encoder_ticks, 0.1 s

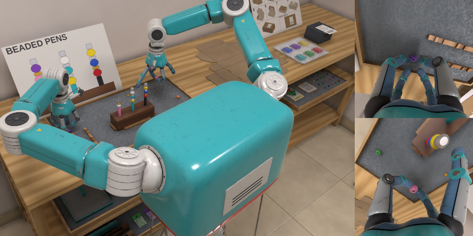R joints 120 49 -110 93 121 -70 58, 488 -159 146, -1 -1 -100, 100 -5 -1, 12, tips 0 -12 111, 88 0 115, 0 13 111, -86 0 116. L joints 84 49 -74 81 -88 86 -74, 548 217 56, -1 -1 -100, -55 -84 2, 25, tips 0 19 123, 18 0 124, 0 -19 124, -18 0 123. Torso joints 338. Base. Camera -418 564 930, 56 -52 -65, -65 -76 6
3409,2604,801,3111,3427,1253,2711,12,0,-12,111,88,0,115,0,13,111,-86,0,116,3002,2602,1205,2965,1044,3022,1201,25,0,19,123,18,0,124,0,-19,124,-18,0,123,338,0,0,2048

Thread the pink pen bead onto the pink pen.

3424,2535,841,3014,3457,1196,2629,0,0,-10,110,87,0,115,0,10,109,-86,0,116,3003,2603,1206,2965,1045,3023,1201,25,0,19,123,18,0,124,0,-19,124,-19,0,123,337,0,0,2048
